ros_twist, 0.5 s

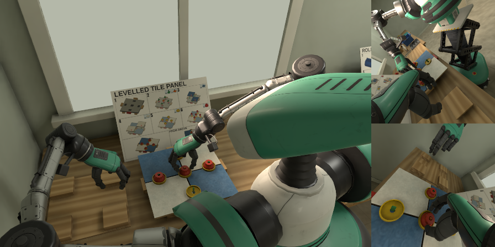R 439 6 86, 0 -1 -100, 49 87 -1, 36, tips 15 21 125, 24 72 125, 7 72 125, -10 40 66, -21 39 59. L 444 272 155, 1 1 -100, 44 90 1, 42, tips 15 -18 124, 24 -75 126, 6 -75 125, -10 -40 66, -21 -39 60. Base. Camera -136 375 798, 67 -44 -60, -55 -84 0

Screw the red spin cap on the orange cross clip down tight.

right_twist: {linear: {x: -0.003, y: 0.001, z: -0.001}, angular: {x: 0.00, y: 0.00, z: 1.44}}
right_gripper: {position: 0.036}
right_thumb: {thumb_x: 0.000, thumb_y: 0.000, thumb_z: 0.000}
right_index: {index_x: 0.000, index_y: 0.000, index_z: 0.000}
right_middle: {middle_x: 0.000, middle_y: 0.000, middle_z: 0.000}
right_ring: {ring_x: 0.000, ring_y: 0.000, ring_z: 0.000}
right_little: {little_x: 0.000, little_y: 0.000, little_z: 0.000}
left_twist: {linear: {x: 0.000, y: 0.000, z: 0.000}, angular: {x: 0.00, y: 0.00, z: 0.00}}
left_gripper: {position: 0.041}
left_thumb: {thumb_x: 0.000, thumb_y: 0.000, thumb_z: 0.000}
left_index: {index_x: 0.000, index_y: 0.000, index_z: 0.000}
left_middle: {middle_x: 0.000, middle_y: 0.000, middle_z: 0.000}
left_ring: {ring_x: 0.000, ring_y: 0.000, ring_z: 0.000}
left_little: {little_x: 0.000, little_y: 0.000, little_z: 0.000}
cmd_vel: {linear: {x: 0.000, y: 0.000}, angular: {z: 0.000}}
